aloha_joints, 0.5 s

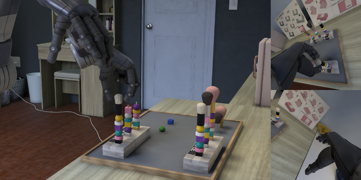R joints 0 28 12 119 2 -111 -12, 460 -245 1098, 0 0 -100, 100 0 0, 96, tips 15 -12 123, 21 106 124, 4 106 125, -13 107 122, -28 104 102. L joints 5 26 -64 102 -14 -107 76, 418 16 966, 1 0 -100, -92 -40 0, 26, tips 15 -26 124, 24 -67 126, 6 -67 125, -10 -40 66, -22 -39 60. Torso joints 698. Base. Camera 822 -856 1198, -37 90 -22, 92 38 1
[0.085, 0.455, -1.112, 1.775, -0.247, -1.863, 1.332, 0.27, 0.015, -0.026, 0.124, 0.024, -0.067, 0.126, 0.006, -0.067, 0.125, -0.010, -0.040, 0.066, -0.022, -0.039, 0.060, -0.003, 0.494, 0.216, 2.082, 0.031, -1.932, -0.202, 1.00, 0.015, -0.012, 0.123, 0.021, 0.106, 0.124, 0.004, 0.106, 0.125, -0.013, 0.107, 0.122, -0.028, 0.104, 0.102, 0.698, 0.000, 0.000, 0.000]

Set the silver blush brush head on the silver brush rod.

[0.084, 0.456, -1.113, 1.774, -0.245, -1.866, 1.327, 0.15, 0.015, -0.031, 0.124, 0.024, -0.060, 0.126, 0.006, -0.062, 0.125, -0.010, -0.041, 0.065, -0.022, -0.039, 0.060, -0.003, 0.493, 0.217, 2.082, 0.032, -1.932, -0.202, 1.00, 0.015, -0.012, 0.123, 0.021, 0.106, 0.124, 0.004, 0.106, 0.125, -0.013, 0.107, 0.122, -0.028, 0.104, 0.102, 0.698, 0.000, 0.000, 0.000]
